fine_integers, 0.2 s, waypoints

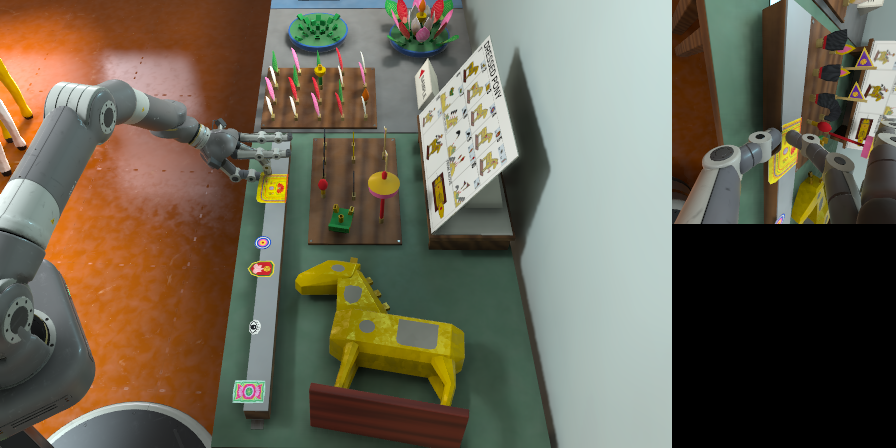R 675 411 56, 64 -38 -67, 57 -34 75, 5, tips 0 -16 176, 30 122 160, 0 12 178, -30 124 158. Base. Camera 279 -698 1266, 31 55 -78, 87 -50 -1
67515,41112,5628,20483,11703,5255,464,0,-1580,17583,3034,12186,15959,0,1215,17842,-3035,12408,15762,0,0,0

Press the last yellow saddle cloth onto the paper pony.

67519,41111,5634,20482,11701,5255,0,0,-1080,17583,3034,12471,15683,0,615,17843,-3034,12510,15693,5,0,1
